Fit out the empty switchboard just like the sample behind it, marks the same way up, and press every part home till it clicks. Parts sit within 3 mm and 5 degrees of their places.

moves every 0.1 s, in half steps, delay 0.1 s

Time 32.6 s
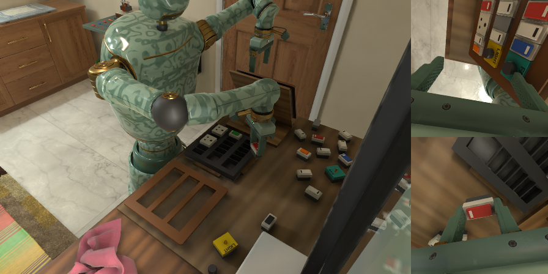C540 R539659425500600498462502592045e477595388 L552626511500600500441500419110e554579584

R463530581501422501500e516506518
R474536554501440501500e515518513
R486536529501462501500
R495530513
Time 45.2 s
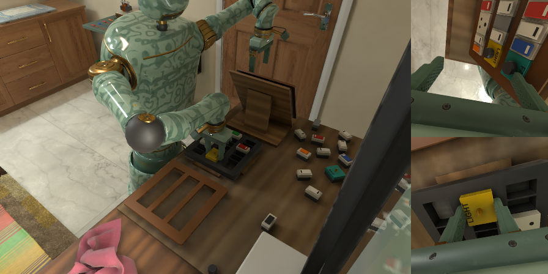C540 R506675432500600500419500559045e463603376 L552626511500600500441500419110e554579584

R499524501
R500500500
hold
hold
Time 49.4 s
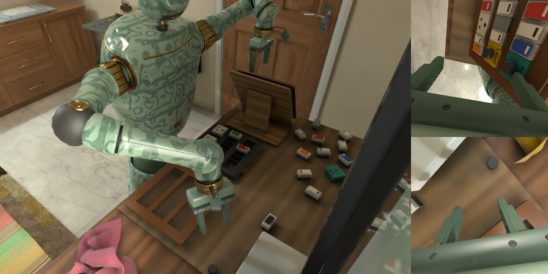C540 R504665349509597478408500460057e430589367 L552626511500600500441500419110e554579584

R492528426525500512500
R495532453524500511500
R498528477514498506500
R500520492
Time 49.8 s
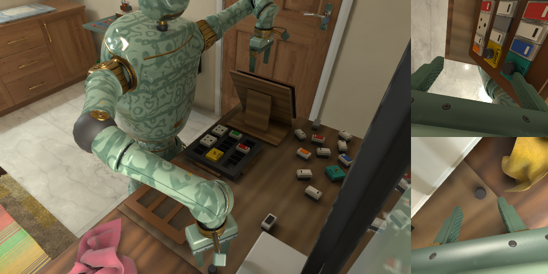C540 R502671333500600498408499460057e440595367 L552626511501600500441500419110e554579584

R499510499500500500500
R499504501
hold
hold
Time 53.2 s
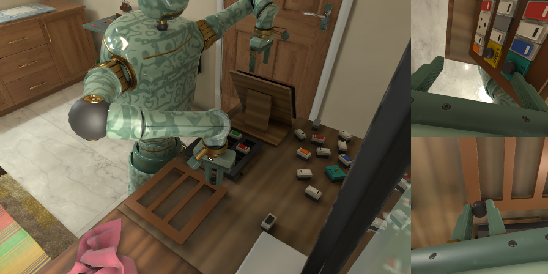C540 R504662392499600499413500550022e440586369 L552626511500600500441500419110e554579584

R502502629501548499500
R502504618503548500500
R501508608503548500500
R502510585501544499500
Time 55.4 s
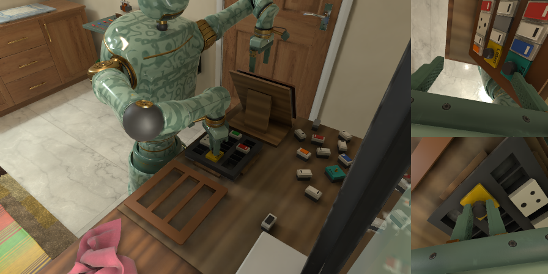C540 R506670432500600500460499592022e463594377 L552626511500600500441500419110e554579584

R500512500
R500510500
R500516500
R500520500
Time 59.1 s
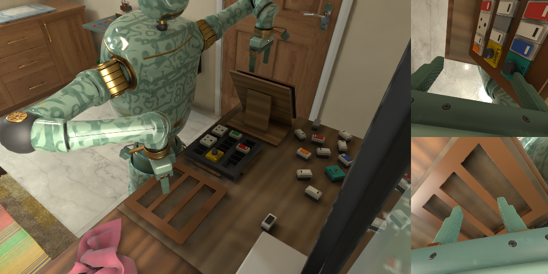C540 R465662387500600500460499592057e396597370 L552626511500600500441500419110e554579584

L501500504
R499498501 L509500516
L520500528e495534527
L528500539e492546532
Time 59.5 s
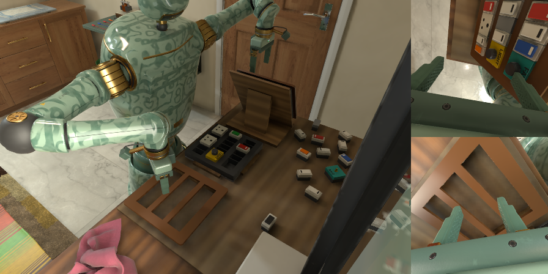C540 R465662387499600500460499592057e396597370 L553626513500600500441500419110e554580585

L531500545e489548532
L532500547e485542531
Re500494500 L532500547e482536530
L534500545e481528526
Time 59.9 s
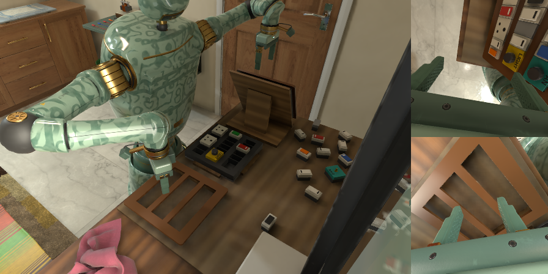C540 R465662387499600500460499592057e396597370 L560626522500600499441500419110e551590592

R500498500499500499500 L531500542
R500500500 L523500533
L515498522
L507498510
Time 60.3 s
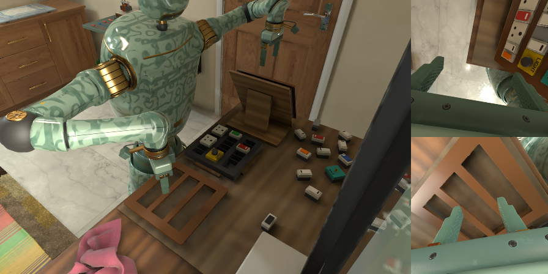C540 R465662387500600500460500592057e396596370 L566626530500600499441500419110e548595597

hold
hold
hold
L501500499
L504500496499496499500
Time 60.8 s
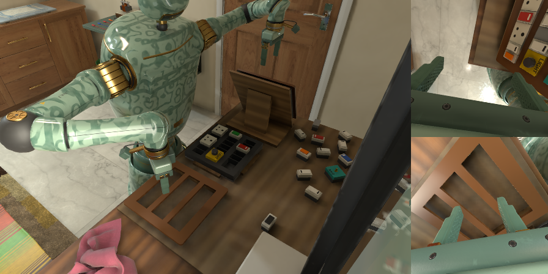C540 R465662387500600500460500592057e396596370 L567626531501600500441500419110e547596597

L509500492497490497500
L516500488494486497500
L522502482493482495500
L529504479492478494500
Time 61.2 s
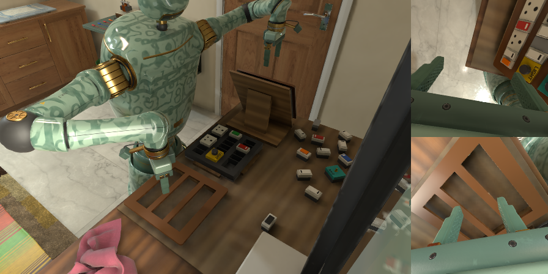C540 R465662387500600500460500592057e396596370 L569626529502600497447499415110e548595597

L537504472492472491500
L545502466488470490500
L554502464484468485500
L562502459481466482500
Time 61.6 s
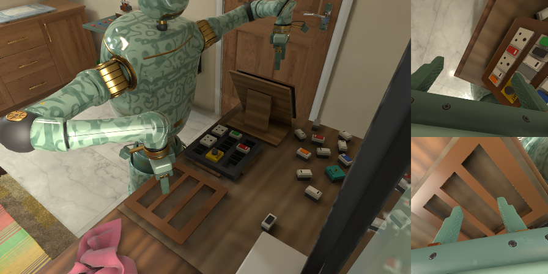C540 R465662387500600500460500592057e396596370 L578627522510599491465495406110e550593594

L573500455478464479500
L583496448475464476500
L591492446473466473500
L599486442469470469500
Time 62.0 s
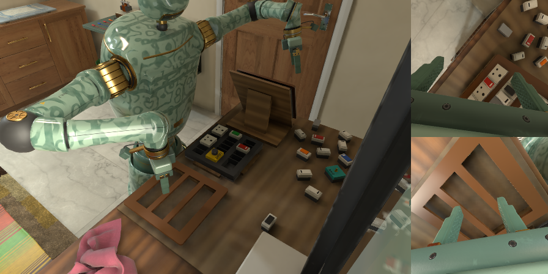C540 R465662387500600500460500592057e396596370 L594627512527594480489483402110e553591590

L603482438465474465500e515494478
L606474435465478462500e518494475
L605466431462484459500e518494472
L599460425461492457500e520498471
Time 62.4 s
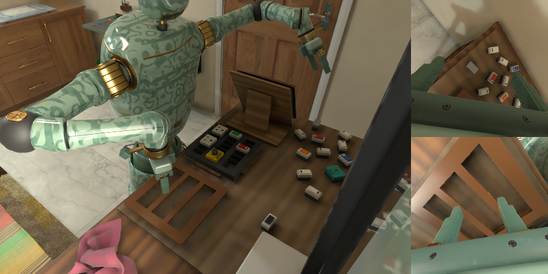C540 R465662387500600500460500592057e396596370 L616623498553578466499461408110e557590584

L587456420462502456500e521500467
Re501500501 L573454414465510456500e521506464
L555456406466520455500e520508463
L532462402469530458500e518510464
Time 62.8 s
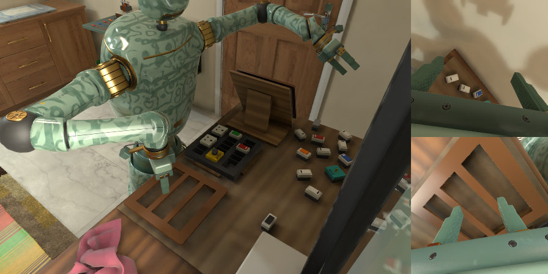C540 R465662387500600500460500592057e396596370 L633615480570548448482441421110e562589576

L508472400476540462500e520514460
L487478398482546465500e520518457
L470470397489550461500e517514457
L459458399496554457500e516508453
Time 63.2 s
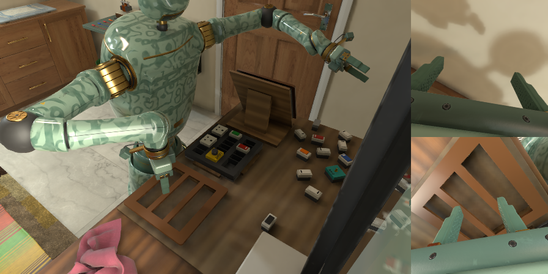C540 R465662387500600500460500592057e396596370 L634609459560521422446439442110e566591567

L450460405503554456500
L443474411509554456500e513506447
L435496421516552461500e510508449
L435520435523550466500e511510447
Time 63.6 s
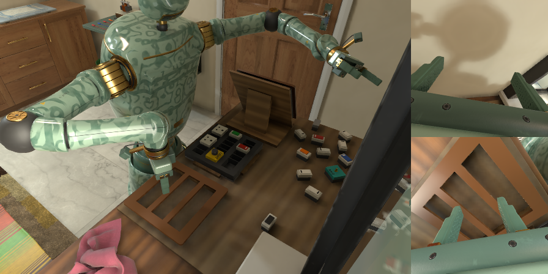C540 R465662387500600500460500592057e396596370 L623603439530510405412463469110e569592556

L440538447529546470500e508506447
L448554458535542473500e505508449
L456564470538536476500e505510449
L465572483539532480500e503510451
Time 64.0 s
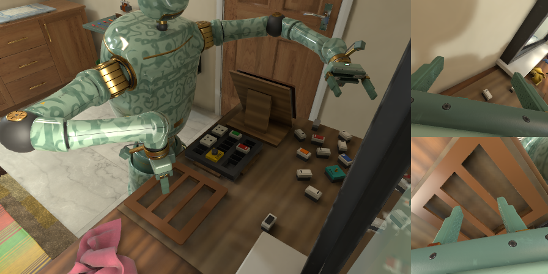C540 R465662387500600500460500592057e396596370 L611613429502527404401488494110e571594546

L475574493542526483500e500508453
L483576502544522486500e499508452
L490572509543516488500e499508457
L497566517540512490500e499508460
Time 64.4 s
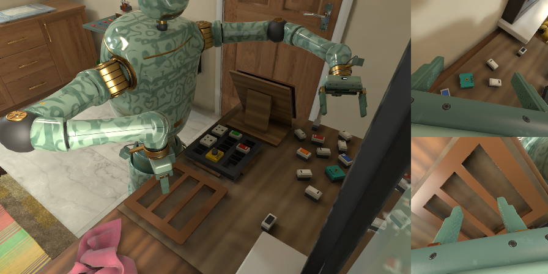C540 R465662387500600500460500592057e396596370 L606629428490555417401498511110e571596536

L501560521540508493500e496508463
L505554523537504493500e496508466
L506548524534502493500e495508472
L506540524531500496500e495506472
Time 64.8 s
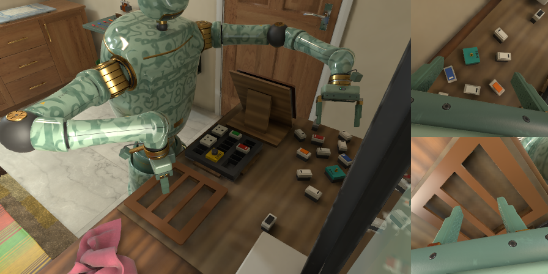C540 R465662387500600500460500592057e396596370 L606642432490576436401500516110e571598528

L506534521528498495500e495506474
L505528520524498497500e495506480
L504522519520498498500e496504484
L504516516514498498500e498502489
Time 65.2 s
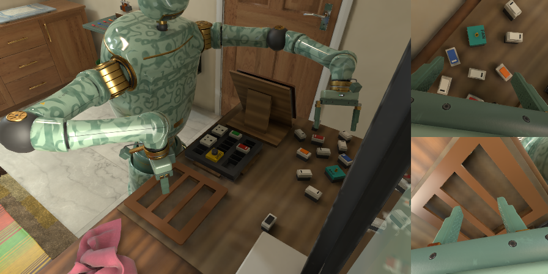C540 R465662387500600500460500592057e396596370 L608649436492587452401500515110e570600523

L502510511511498498500e498502491
L501506507507498499500
hold
hold
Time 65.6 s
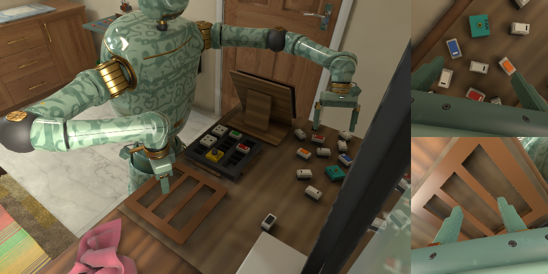C540 R465662387500600500460500592057e396596370 L608651438494590458401500514110e569600522

hold
hold
hold
L499496501
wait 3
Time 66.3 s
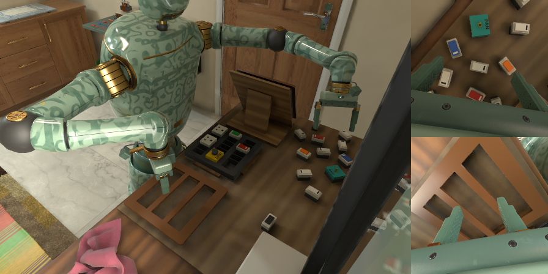C540 R465662387500600500460500592057e396596370 L608651439494590458401500514110e569600522

L499518501501500499460
L499536501501500499460
L500548500500502500460
L500550500500502500486
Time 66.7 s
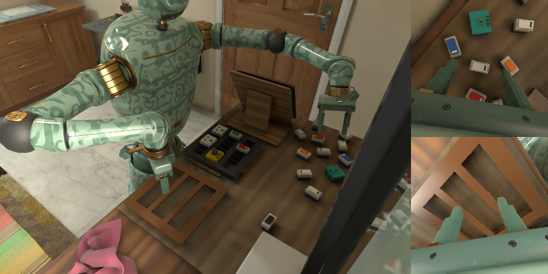C540 R465662387500600500460500592057e396596370 L608656439495591458401500514062e569602522

L499554501
L500550503
L501538501
L500526500
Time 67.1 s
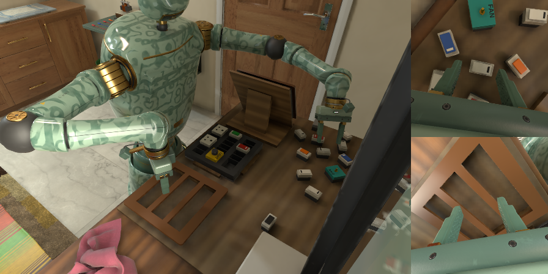C540 R465662387500600500460500592057e396596370 L608667439494591459401500515057e569608520

L499512501
hold
hold
hold
L493512495500498503500
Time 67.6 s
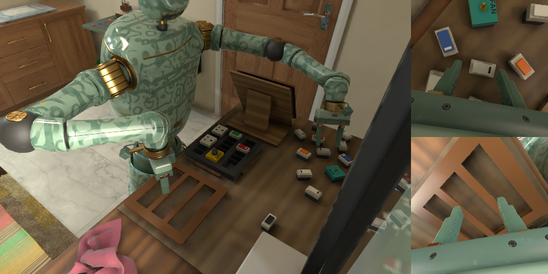C540 R465662387500600500460500592057e396596370 L608670439494591458401500514057e569610520

L486524491498496504500
L488528492
L494524497
L497518500
